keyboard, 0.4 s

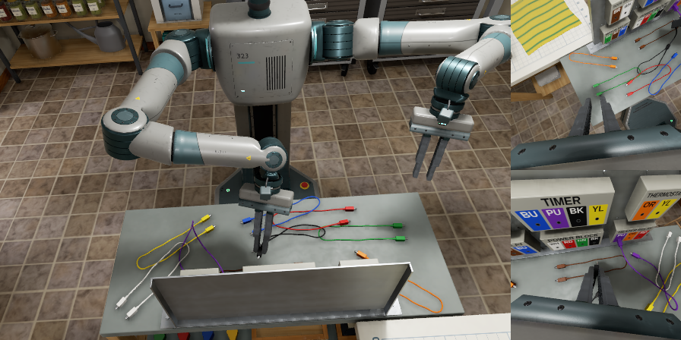R -31 898 486, -13 87 -48, -96 0 27, 11. L 390 775 620, -10 95 -29, -95 0 30, 22. Base. Camera 1002, -4 77 64, 100 5 0

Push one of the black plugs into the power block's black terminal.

R> a12 f26 s40 k1 q13 x11
